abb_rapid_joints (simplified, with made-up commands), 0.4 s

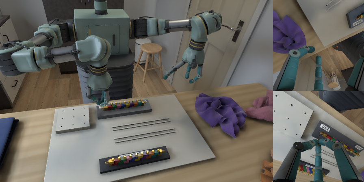R joints 94 23 -82 109 -125 122 135, 438 -58 98, 0 -1 -100, 1 100 -1, 4, tips 0 -10 146, 8 4 146, -10 6 146. L joints 116 61 -98 110 -116 123 -84, 427 335 162, 0 0 -100, -1 -100 0, 86, tips 0 111 126, 18 -10 146, -18 -10 147. Torso joints 239. Base. Camera 987 -84 584, -75 24 -62, 26 96 6
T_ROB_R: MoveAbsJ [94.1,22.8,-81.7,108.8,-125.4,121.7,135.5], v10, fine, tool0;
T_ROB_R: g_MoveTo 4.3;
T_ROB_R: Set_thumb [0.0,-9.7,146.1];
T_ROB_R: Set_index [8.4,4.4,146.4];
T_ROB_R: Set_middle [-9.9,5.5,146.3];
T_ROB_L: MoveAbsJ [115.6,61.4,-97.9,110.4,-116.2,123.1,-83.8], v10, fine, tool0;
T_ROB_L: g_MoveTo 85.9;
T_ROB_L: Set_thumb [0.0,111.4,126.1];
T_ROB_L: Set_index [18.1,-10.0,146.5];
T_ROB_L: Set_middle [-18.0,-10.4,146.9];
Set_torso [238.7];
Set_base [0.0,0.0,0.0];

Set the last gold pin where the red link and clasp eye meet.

T_ROB_R: MoveAbsJ [93.4,19.7,-80.8,109.5,-125.7,122.0,139.1], v80, fine, tool0;
T_ROB_R: g_MoveTo 0.0;
T_ROB_R: Set_thumb [0.0,-3.3,142.6];
T_ROB_R: Set_index [-0.4,-0.3,141.1];
T_ROB_R: Set_middle [-1.6,1.2,141.4];
T_ROB_L: MoveAbsJ [115.6,61.3,-97.9,110.4,-116.1,123.1,-83.8], v10, fine, tool0;
T_ROB_L: g_MoveTo 86.0;
T_ROB_L: Set_thumb [0.0,112.6,125.4];
T_ROB_L: Set_index [19.0,-10.2,146.7];
T_ROB_L: Set_middle [-19.0,-10.4,147.5];
Set_base [0.1,0.0,0.0];
